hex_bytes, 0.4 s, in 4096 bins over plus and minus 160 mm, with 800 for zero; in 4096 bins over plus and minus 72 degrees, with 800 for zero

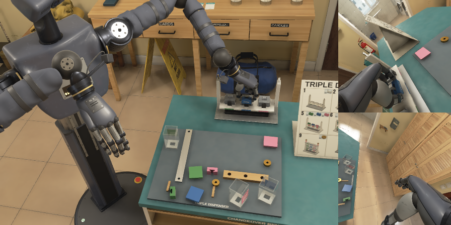R -234 678 624, 0 100 0, 64 0 -77, 96, tips 15 -12 123, 21 106 124, 4 106 125, -13 107 122, -28 104 102. L 209 1009 1079, -1 100 1, -97 -1 23, 21, tips 15 -21 124, 15 -70 125, 6 -45 63, -10 -43 56, -22 -42 51. Base. Camera 1123, -8 70 71, 99 12 0

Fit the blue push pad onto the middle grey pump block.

8008008008008008000008008008008008008008008008008008008008008008007FA8068328128957D4EFF8027E67FD7FC80E7F7800800800800800800800800800800800800
